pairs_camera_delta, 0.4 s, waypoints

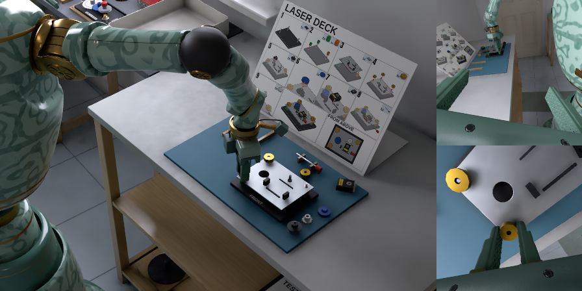R 58 62 1669, -1 75 66, 24 64 -73, 22. L -466 -324 1815, 72 59 -36, -68 70 -21, 110. Base. Camera 1195, 0 -76 -65

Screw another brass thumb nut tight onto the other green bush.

R: position x=+1 y=+0 z=-1 rotation rx=-0.5 ry=+40.6 rz=+35.1 grip=-22 | L: position x=+0 y=+1 z=+0 | base forward=+0 left=+0 turn_left=+0.0
